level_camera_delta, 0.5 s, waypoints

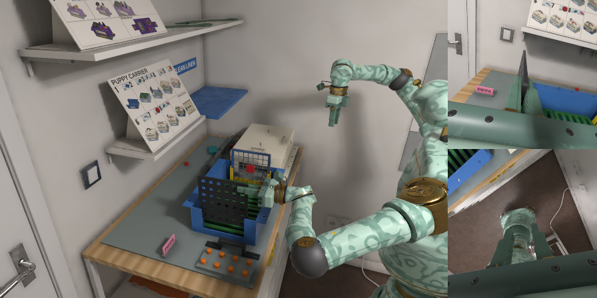R 445 470 1168, 0 100 -1, 64 1 77, 29. L 52 598 884, -94 4 34, 34 1 94, 6. Base. Camera 1728, -1 45 89, 100 1 0

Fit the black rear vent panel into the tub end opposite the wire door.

R500500500 L501529501500500500494
